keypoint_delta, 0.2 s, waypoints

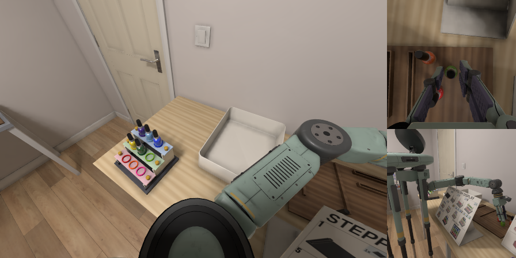R 725 466 43, 34 93 -16, -44 0 -90, 31. Base. Camera 1348, 0 73 69, 100 0 0

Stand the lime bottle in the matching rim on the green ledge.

R500500500487500472514500528 B500500500
